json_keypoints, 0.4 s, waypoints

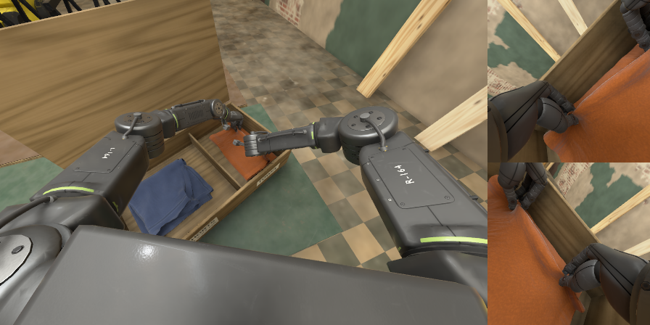R 557 -8 49, 6 -2 -100, 92 -38 7, 0, tips 13 31 105, 18 44 106, 3 43 107, -11 39 102, -23 40 91. L 673 116 49, 5 -4 -100, -71 70 -7, 0, tips 13 -29 104, 19 -43 106, 3 -41 106, -11 -39 103, -24 -40 91. Base. Head 8 58. Camera 123 11 637, 52 7 -85, 14 -99 0
{"right": {"points": [549.2, -5.4, 168.4, 547.6, -4.5, 48.0, 566.0, -12.1, 49.4], "thumb": [13.5, 31.1, 104.9], "index": [18.0, 43.6, 105.8], "middle": [2.5, 43.0, 106.6], "ring": [-10.8, 38.8, 102.3], "little": [-23.3, 40.2, 91.3]}, "left": {"points": [667.2, 121.0, 169.2, 665.8, 122.6, 48.8, 680.1, 108.6, 50.1], "thumb": [12.7, -29.2, 104.1], "index": [18.6, -42.5, 105.7], "middle": [2.9, -41.4, 106.4], "ring": [-10.6, -38.9, 102.6], "little": [-23.7, -39.8, 91.3]}, "base": [0.0, 0.0, 0.000], "head": [0.139, 1.011]}

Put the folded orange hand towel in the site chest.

{"right": {"points": [548.3, -5.9, 169.2, 551.0, -7.3, 48.8, 569.4, -14.9, 51.0], "thumb": [20.4, 77.4, 70.7], "index": [15.1, 17.1, 90.5], "middle": [5.2, 25.9, 96.4], "ring": [-10.4, 38.2, 102.6], "little": [-23.2, 40.1, 91.2]}, "left": {"points": [666.9, 123.0, 170.1, 668.5, 120.9, 49.7, 682.8, 107.0, 51.8], "thumb": [20.6, -73.6, 73.8], "index": [13.1, -13.5, 87.6], "middle": [5.0, -25.4, 96.6], "ring": [-10.4, -39.0, 102.4], "little": [-23.5, -39.7, 91.2]}, "base": [-0.1, 0.0, 0.000]}
